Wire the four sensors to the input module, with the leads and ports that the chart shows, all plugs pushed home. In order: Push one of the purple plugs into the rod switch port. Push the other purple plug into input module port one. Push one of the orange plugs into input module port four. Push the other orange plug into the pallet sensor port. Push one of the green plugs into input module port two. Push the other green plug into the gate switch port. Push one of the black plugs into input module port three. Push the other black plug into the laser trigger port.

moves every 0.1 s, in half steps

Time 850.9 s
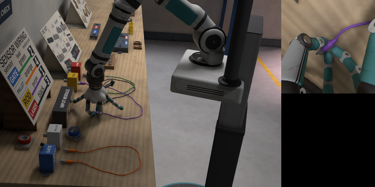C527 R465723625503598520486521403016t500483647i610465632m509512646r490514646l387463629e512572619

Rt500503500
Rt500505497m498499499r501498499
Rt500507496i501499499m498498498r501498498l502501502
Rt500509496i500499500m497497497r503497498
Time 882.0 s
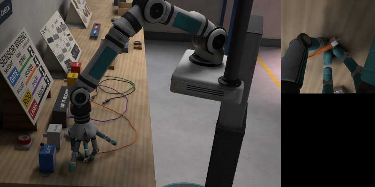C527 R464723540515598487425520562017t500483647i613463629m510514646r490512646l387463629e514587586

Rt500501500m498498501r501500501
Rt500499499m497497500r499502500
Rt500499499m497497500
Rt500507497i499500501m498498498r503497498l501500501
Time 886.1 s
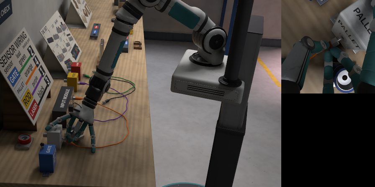C527 R444719561459579455487544589007t500490644i598466639m506511646r494510646l402465639e511577604

R488504503r514477480l506505504
R490500502
R491494504
R492488506502500499500t500518488
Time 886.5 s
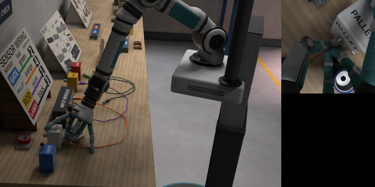C527 R443719561459580456487543589006t500490644i598467640m506510645r494510646l403466641e512577604

R496484506503498497500i495503503l506505504
R496480506502498495500r514477479l506503503
R496478506
R496480506501500497500
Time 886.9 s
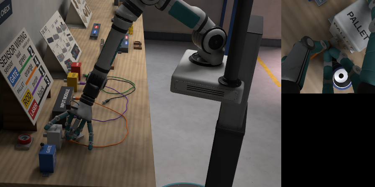C527 R443716562462582456487542590005t500490644i594469642m504509644r492509646l410470645e513575605

R497488503501500497500i497502502m491483487r516478479
R496492502
Rt499519487i497501502m491485488r517479479
hold
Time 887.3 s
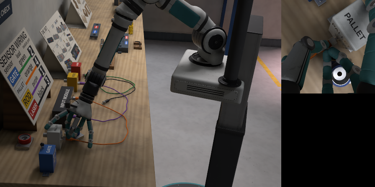C527 R443715562464582457488542590005t500490645i591471644m503508643r492508646l411471645e513574605

hold
R496494502498500501500
R494492500t499519488i498501501r518479479
R491492499
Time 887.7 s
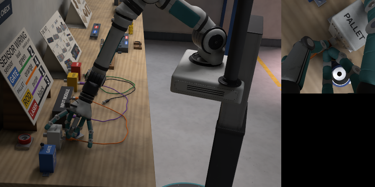C527 R443715562464582456488543590005t500490645i590471645m503508643r491508646l411471645e513574606

R487492501t499518488
R486494502t499518487r519479478
R483494501t499519487m492486489
R480494500t500523482m492484488r516483484
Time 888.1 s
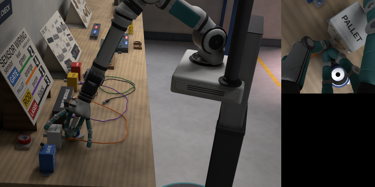C527 R442715562464582456487543590004t500489645i589471645m501508643r490507646l411471645e513575606

R478496500
R483498501
hold
hold
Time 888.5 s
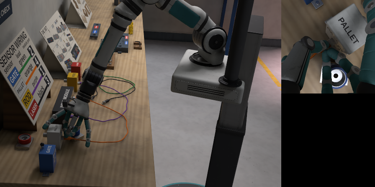C527 R441715562464582456487543590005t500490645i589471645m501508643r490507646l411471645e512575606

hold
R494496500t500521485i502499499m494486490r515485486l498500499
R498496501t500510493i511496494m500495497r509494493l489497494
R502498499t500496500i515495491m507504502r501504499l483495490
R503496501t500495502i517494489m507505504r501505501l482494488
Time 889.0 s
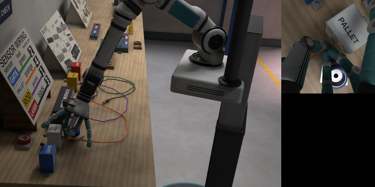C527 R441715562464582456488543590006t500489644i597468641m503509643r490509645l402468640e512575606

R504486500t500490503i515495489m508507504r498508502l485495489
R509474501t500486502m507508502r496509501
R518452501t500491501m508508501
R528434504t500497500m507506501r497503500
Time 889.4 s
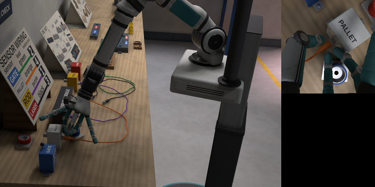C527 R442709562463582456488543590028t500476647i612464630m511517646r488518646l387463629e516570606

R537416515502502499500i501500499m503503500
R540408533501502497500m500499500
R530424567500506496500m499499500
R516448602502510495500i502499498
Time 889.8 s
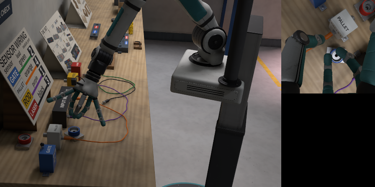C527 R449692570463583457490542590030t500477647i611464631m514519647r486518647l387463629e528556613

R505468621504512494500
R501478627504512494500
R501488627503514492500i500500499
R501494627503514492500
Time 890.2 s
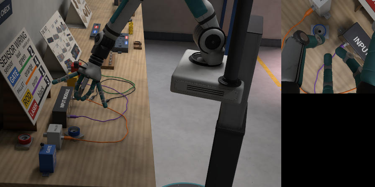C527 R449687596463585463501541591030t500477647i613463629m514519647r486518647l387463629e533552624

R501498626503516492500
R501498626503518492500
R501498626505518491500i500500501
R501500627504518490500
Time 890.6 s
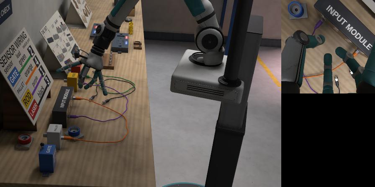C527 R449687623464588469514538591030t500477647i613463629m514519647r486518647l387463629e534551634

R501500627502518490500i500500501
R501500627502518490500
R502500625502518490500
R502498625502518490500i501500499
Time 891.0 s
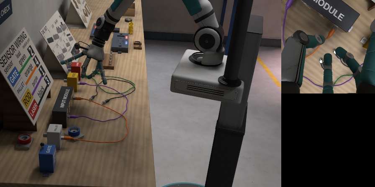C527 R449687650467591474529536589030t500477647i612464630m514519647r486518647l387463629e533553645

R501498626503518492500
R501500626503518492500
R501500626502516490500
R501504626501516491500
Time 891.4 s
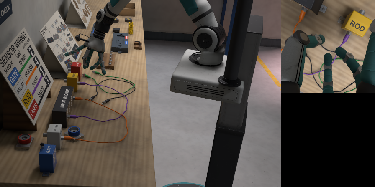C527 R449687677470593479542532585030t500477647i611464631m514519647r486518647l387463629e532558655

R500514624501516493500
R501526621501514493500
R500540615501512493500
R502552608502512495500
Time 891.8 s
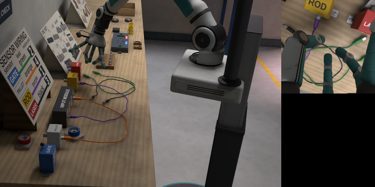C527 R448693703474595482552530580030t500477647i611464631m514519647r486518647l387463629e528568668

R501554591501510497500
R502546571501506497500
R500532548
R501520528
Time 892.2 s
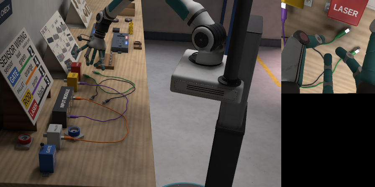C527 R448703719475595483557528577030t500477647i611464631m514519647r486518647l387463629e524580678

R501508513
hold
hold
hold
hold
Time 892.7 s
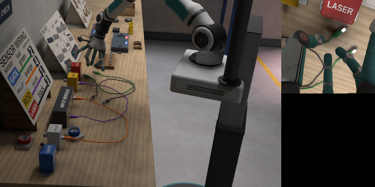C527 R448704721475595484557528577030t500477647i611464631m514519647r486518647l387463629e524581679

hold
R500498496
hold
hold
hold
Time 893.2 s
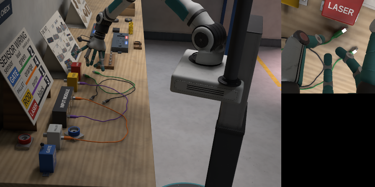C527 R448704721475595484557528577030t500477647i611464631m514519647r486518647l387463629e524581678

R497506503
R490516508502500499500
R484530513505500496500
R480542515508498494500
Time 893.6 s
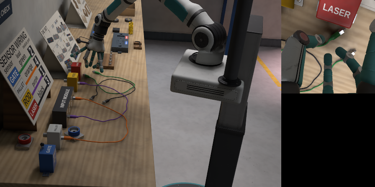C527 R446708722476596485557526578030t500477647i611464631m514519647r486518647l387463629e522585679

R482550514508498494500
R487550510507498497500
R493544505
R499536503
